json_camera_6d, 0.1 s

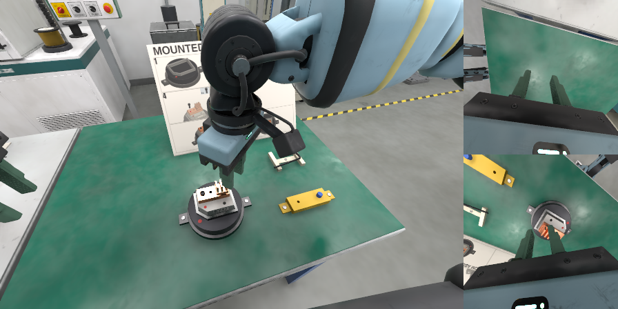R 3 38 330, 0 69 72, -50 62 -60, 29. L -333 70 271, 1 69 72, -28 -69 66, 40. Base. Head -8 46. Camera 395, 0 -69 -72
{"right": {"position": [0.003, 0.038, 0.330], "rotation": [0.864, 0.366, -0.347, -0.504, 0.621, -0.600], "gripper": 0.029}, "left": {"position": [-0.333, 0.070, 0.271], "rotation": [-0.960, 0.209, -0.188, -0.281, -0.692, 0.665], "gripper": 0.040}, "base": [0.000, 0.000, 0.000], "head": [-0.148, 0.805]}

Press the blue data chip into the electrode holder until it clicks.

{"right": {"position": [0.044, 0.039, 0.338], "rotation": [0.999, 0.041, -0.033, -0.053, 0.722, -0.690], "gripper": 0.029}, "left": {"position": [-0.334, 0.070, 0.271], "rotation": [-0.960, 0.209, -0.188, -0.281, -0.692, 0.665], "gripper": 0.040}, "base": [0.000, 0.000, 0.000], "head": [-0.148, 0.805]}
